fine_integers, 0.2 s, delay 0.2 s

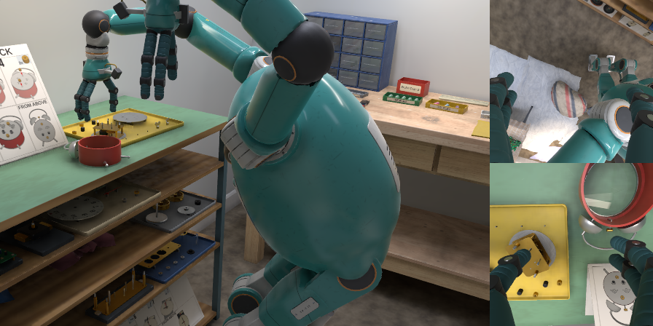R 551 -145 108, 1 0 -100, 41 91 1, 94, tips 0 -58 146, 12 53 147, -12 53 147. L 248 362 328, 0 0 -100, 0 -100 0, 126, tips 0 75 145, 12 -74 147, -12 -74 147. Base. Camera 14 1334 559, 8 -93 -36, -99 -11 6
55060,-14517,10825,6527,30654,83,9358,0,-5753,14607,1151,5290,14704,-1151,5340,14697,24834,36240,32768,31408,-1,9,12610,0,7514,14544,1152,-7408,14653,-1151,-7408,14653,0,0,0

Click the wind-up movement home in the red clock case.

55644,-23549,13358,6533,30704,-100,7428,0,-4685,14604,1152,4294,14699,-1151,4344,14692,24843,36239,32755,31413,-8,6,12610,0,7514,14544,1151,-7408,14653,-1152,-7408,14653,-12,5,4
